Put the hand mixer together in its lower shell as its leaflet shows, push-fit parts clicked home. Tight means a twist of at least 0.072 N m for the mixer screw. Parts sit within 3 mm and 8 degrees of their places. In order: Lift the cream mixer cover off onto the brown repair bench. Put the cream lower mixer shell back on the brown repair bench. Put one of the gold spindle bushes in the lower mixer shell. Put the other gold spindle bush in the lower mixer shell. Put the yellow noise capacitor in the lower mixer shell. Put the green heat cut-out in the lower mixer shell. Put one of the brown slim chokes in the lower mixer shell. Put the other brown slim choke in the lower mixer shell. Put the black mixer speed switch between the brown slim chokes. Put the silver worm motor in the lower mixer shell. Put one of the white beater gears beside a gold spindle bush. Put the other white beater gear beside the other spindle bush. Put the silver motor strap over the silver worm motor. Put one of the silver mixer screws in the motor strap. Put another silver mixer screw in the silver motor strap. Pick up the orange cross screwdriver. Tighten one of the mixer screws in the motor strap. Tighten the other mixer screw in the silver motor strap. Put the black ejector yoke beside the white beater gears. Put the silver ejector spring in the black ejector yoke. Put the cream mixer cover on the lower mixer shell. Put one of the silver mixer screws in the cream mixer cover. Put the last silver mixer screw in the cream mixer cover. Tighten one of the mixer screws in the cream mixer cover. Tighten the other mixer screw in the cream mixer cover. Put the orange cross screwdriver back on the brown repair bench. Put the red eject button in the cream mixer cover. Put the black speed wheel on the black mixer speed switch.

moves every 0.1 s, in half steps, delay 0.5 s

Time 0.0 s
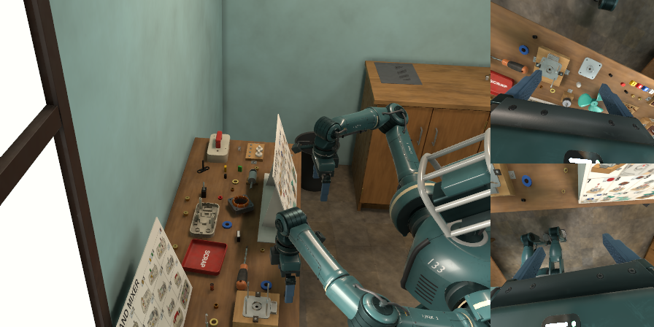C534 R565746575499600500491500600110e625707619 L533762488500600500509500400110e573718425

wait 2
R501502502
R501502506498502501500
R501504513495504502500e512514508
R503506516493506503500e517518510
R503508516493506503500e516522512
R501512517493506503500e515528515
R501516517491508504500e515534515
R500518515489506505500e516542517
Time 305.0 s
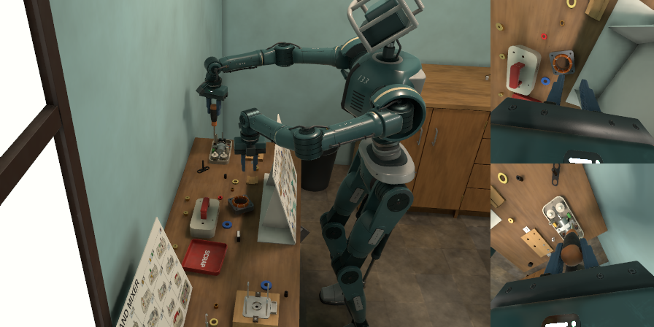C534 R473767732500600501412500547031e545708750 L510774637500600501599500510030e553706577

R499494498500492500500
R498492501499450498500
R498494501499406498500
R498498501499386498500
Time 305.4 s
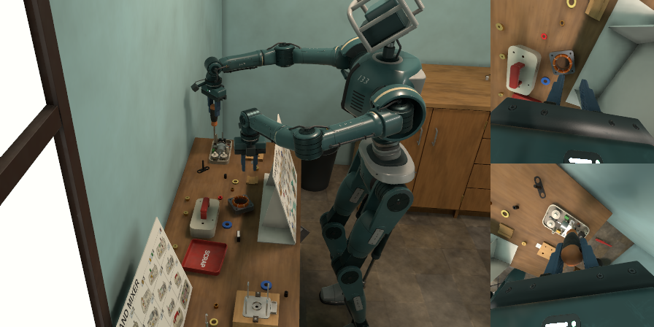C534 R473767732500600500433500575031e545708750 L510774637500600501599500510030e553706577

R496500502499384498500
R496500502499384498500
R496498500499384498500
R497498499499384498500
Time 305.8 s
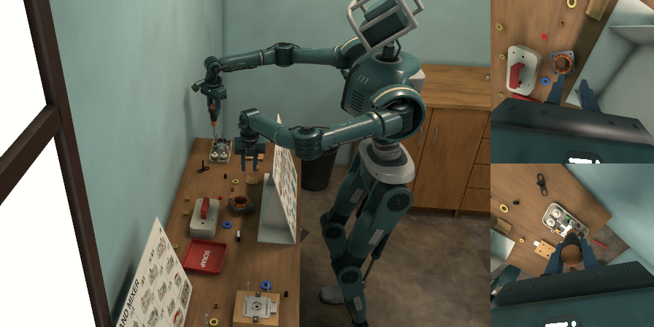C534 R473767732500600500422500563031e545708750 L510775638500600501599500510030e553706577

R497500499499384498500
R497500499499384498500
R498500496500384500500
R498500496500382500500
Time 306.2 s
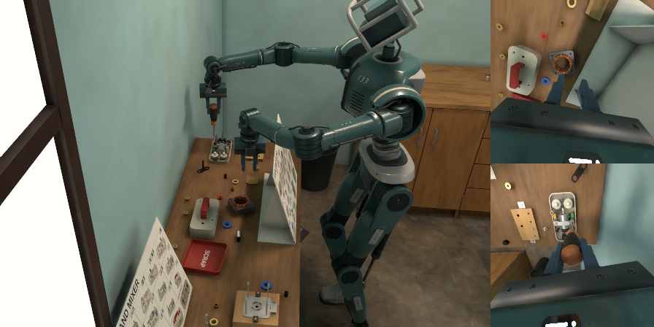C534 R472767732500600500402500480031e545707750 L510775638500600501599500510030e553706577

R499500498501382497500
R501498497501384497500
R503498497499384498500
R503500497498384496500
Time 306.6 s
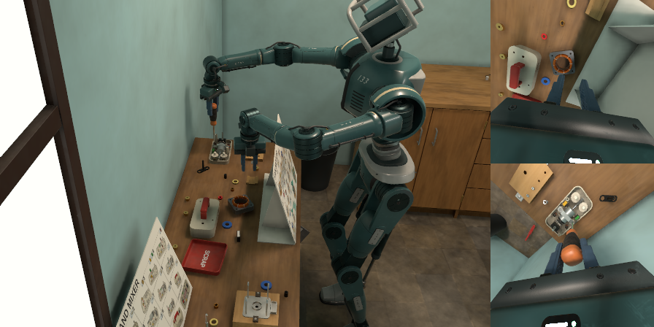C534 R472766731500600500454500411031e544707749 L510775638500600501599500510030e553706577

R501500497500384496500
R502500499501384497500
R504500498499384498500
R504500500499384498500
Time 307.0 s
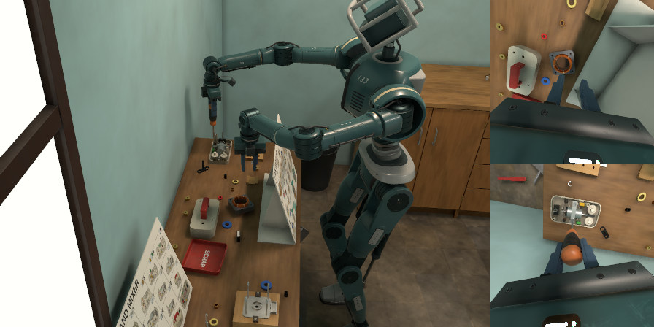C534 R472766731500600501541501409031e544706749 L510775638500600501599500510030e553706577

R503498501499384498500
R503498501499384498500
R503500501501392497500
R503500501501434497500
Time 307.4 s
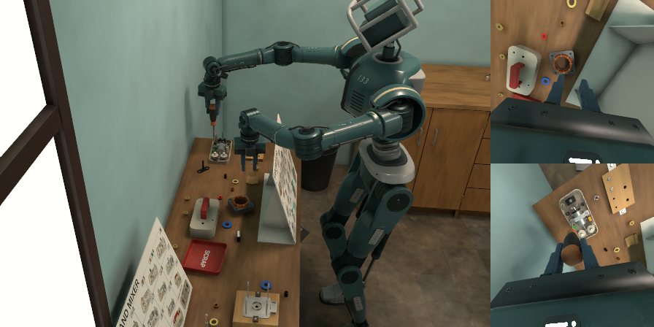C534 R472766730500600501597500475031e544706749 L510775637500600501599500510030e553706577

R500500500499476498500
hold
hold
R502506499
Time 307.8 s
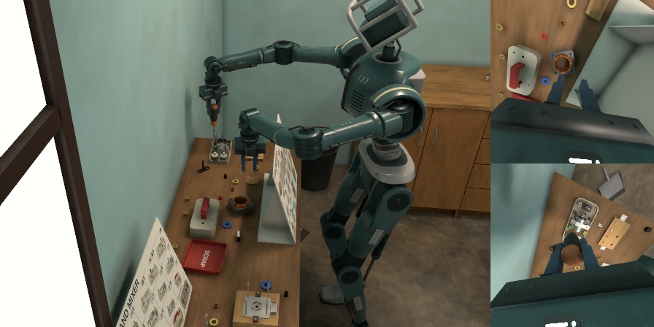C534 R473766730500600500580500559031e545706750 L510775638500600501599500510030e553706577

R500514500500508500500
R500512500501550502500
R497510499501594502500
R496510502499612503500
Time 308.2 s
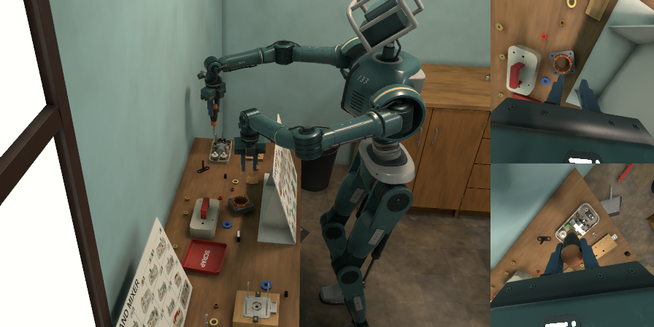C534 R473767730500600500559500581031e545706750 L510775638500600501599500510030e553706577

R496508502499616503500
R496508502502616504500
R496508502501616502500
R497508503501618502500
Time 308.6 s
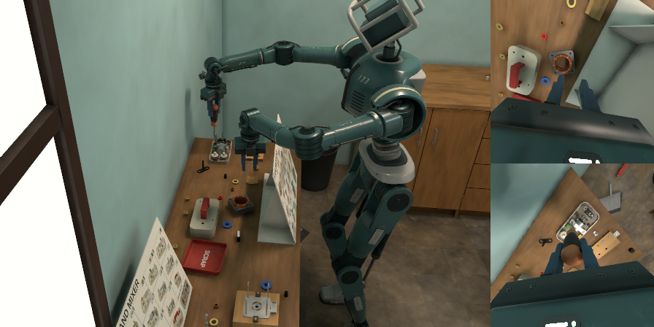C534 R473767730500600501571500570031e545706750 L510774637500600501599500510030e553706577

R499508503502618504500
R499508503502616504500
R500508504499616503500
R500508504499618503500
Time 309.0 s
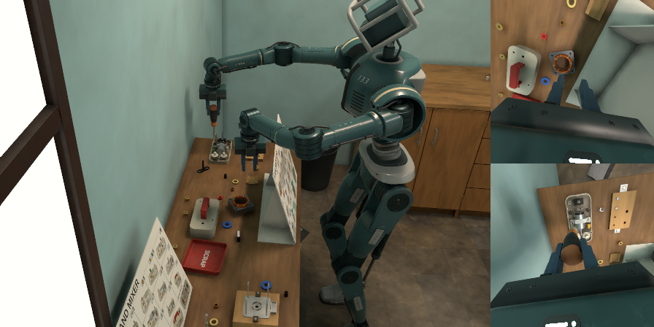C534 R472767730500600500600500491031e544706749 L510775637500600501599500510030e553706577

R499508503501618502500
R501508502501616502500
R502508504499616503500
R502508504499616503500
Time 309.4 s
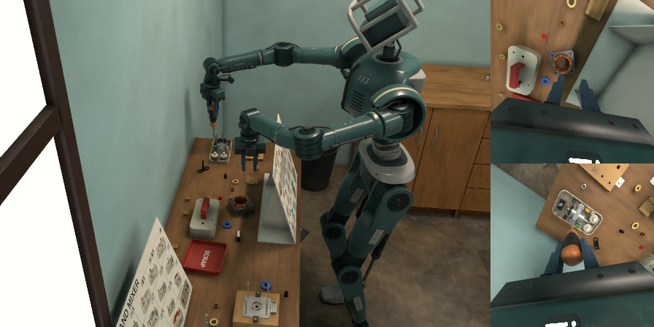C534 R472767731500600501556501417031e544707748 L510774637500600501599500510030e553706577

R503508501499616503500
R503510501499616503500
R503510501499618503500
R502510499499618503500
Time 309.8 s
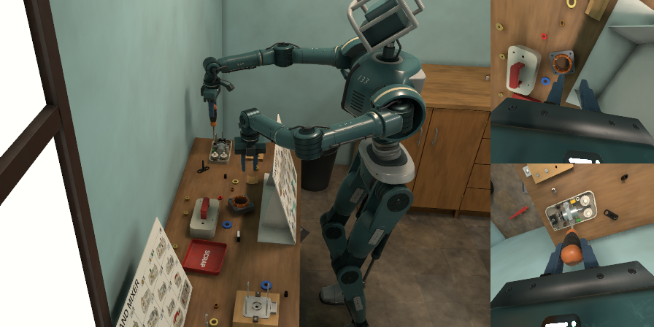C534 R472767731500600501471501404031e544707748 L510774637500600501599500510030e553706577

R502510499499618503500
R504510498499618503500
R504508498499608503500
R502502499499568503500
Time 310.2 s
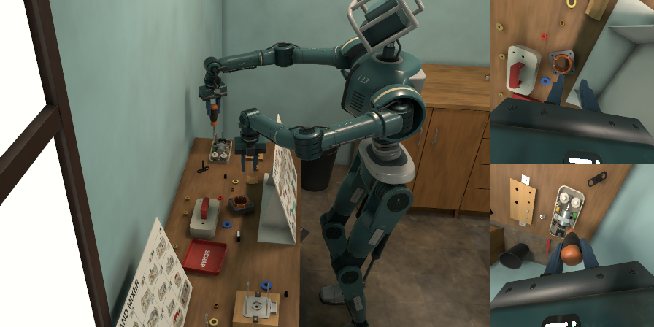C534 R472767732500600501407500462031e545708749 L510774637500600501599500510030e553706577

R500494500498516501500
R498492501499454498500
R496494502499408498500
R498498501499388498500
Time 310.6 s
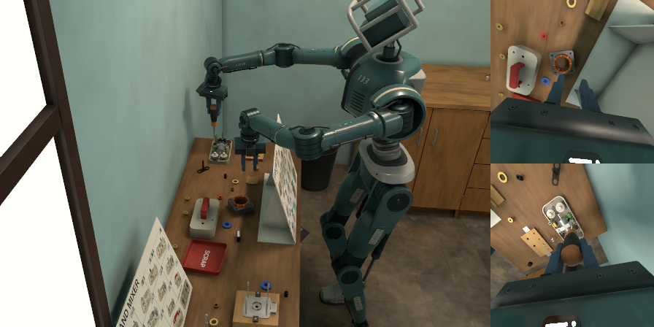C534 R473767732500600501413500548031e545709750 L510774637500600501599500510030e553706577

R498500501499386498500
R496500502501384497500
R496500500501384497500
R497498497499386498500
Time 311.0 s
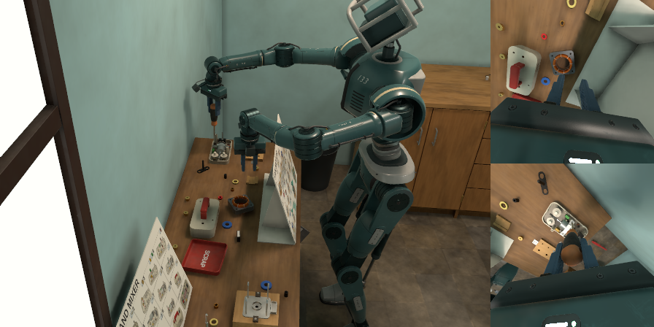C534 R473767732500600500420500560031e545708750 L510775638500600501599500510030e553706577

R497498499499386498500
R497500499499384498500
R497500497499384498500
R498500496499384498500
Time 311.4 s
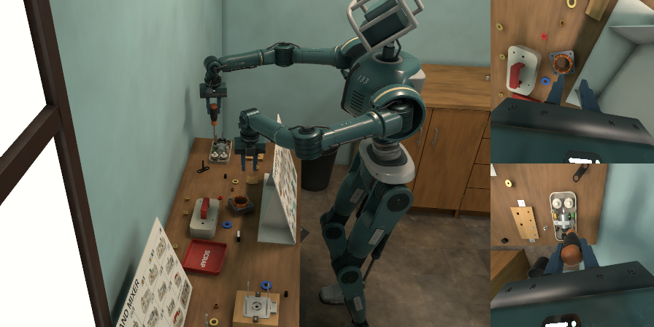C534 R472767732500600500403500477031e545708750 L510775638500600501599500510030e553706577

R500498496499384498500
R501500497499384498500
R501500497499384498500
R501500497499384498500
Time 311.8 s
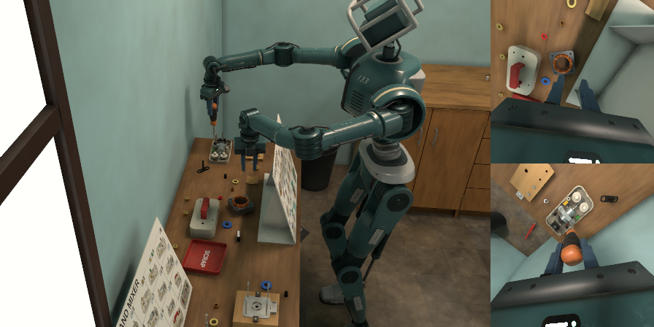C534 R472767732500600500456500410031e544707749 L510775638500600501599500510030e553706577

R504500498499386498500
R504500498501386497500
R504500498501384497500
R504498498498384496500
